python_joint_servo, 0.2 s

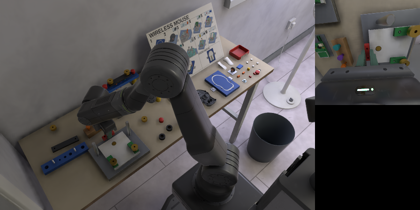R joints -37 33 93 0 54 126, 467 221 57, 0 0 -100, -100 -1 0, 13. Torso joints 365. Base. Camera -125 396 945, 51 -38 -77, -62 -79 -2
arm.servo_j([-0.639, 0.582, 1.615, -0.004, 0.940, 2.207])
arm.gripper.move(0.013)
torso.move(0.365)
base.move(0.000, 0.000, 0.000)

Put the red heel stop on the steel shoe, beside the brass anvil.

arm.servo_j([-0.636, 0.591, 1.621, -0.004, 0.926, 2.204])
arm.gripper.move(0.000)
